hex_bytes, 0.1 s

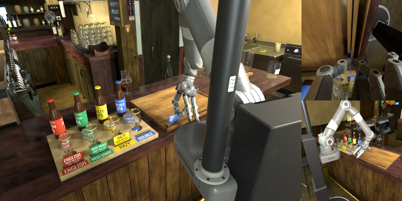R 133 556 925, -28 92 -29, 56 -9 -82, 0, tips 0 -12 175, 30 108 170, 0 8 177, -30 112 167. Base. Camera 622, -2 46 89, 100 4 0

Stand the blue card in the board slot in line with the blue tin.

800800800800800800FFA8008008008008008008008008008007E5815800800800
